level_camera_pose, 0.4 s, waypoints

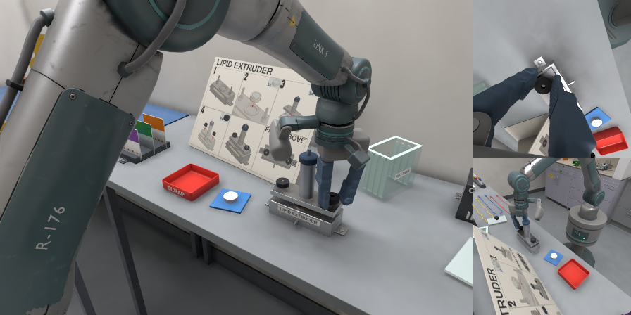R 168 395 539, 0 100 1, -100 0 -7, 27. Camera 473, -2 47 88, 100 4 0
R542599385500600501400500493027

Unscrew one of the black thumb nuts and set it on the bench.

R545599383500600500450500413019
